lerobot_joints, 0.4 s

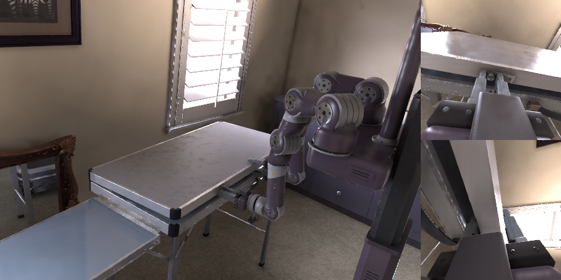R joints 0 91 52 49 1 -93 -90, 489 -191 837, 99 -1 -15, 15 0 99, 50. L joints -29 97 54 39 31 -95 5, 451 101 831, 100 2 -7, 2 -100 0, 22. Torso joints 872. Base. Camera -201 1243 1580, 51 -78 -37, -81 -58 11
{"right_j1.pos": -0.1, "right_j2.pos": 91.2, "right_j3.pos": 51.6, "right_j4.pos": 49.0, "right_j5.pos": 0.5, "right_j6.pos": -93.1, "right_j7.pos": -90.0, "right_grip.pos": 53, "left_j1.pos": -29.2, "left_j2.pos": 97.1, "left_j3.pos": 53.9, "left_j4.pos": 39.2, "left_j5.pos": 30.6, "left_j6.pos": -94.7, "left_j7.pos": 5.3, "left_grip.pos": 23, "t1.pos": 872.1, "forward.pos": 0.0, "left.pos": 0.0, "turn_left.pos": 0.0}

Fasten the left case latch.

{"right_j1.pos": -0.2, "right_j2.pos": 90.7, "right_j3.pos": 51.8, "right_j4.pos": 49.3, "right_j5.pos": 0.6, "right_j6.pos": -93.2, "right_j7.pos": -89.9, "right_grip.pos": 51, "left_j1.pos": -29.0, "left_j2.pos": 96.5, "left_j3.pos": 54.3, "left_j4.pos": 39.6, "left_j5.pos": 30.5, "left_j6.pos": -94.9, "left_j7.pos": 5.3, "left_grip.pos": 0, "t1.pos": 872.5, "forward.pos": -0.2, "left.pos": 0.0, "turn_left.pos": 0.0}
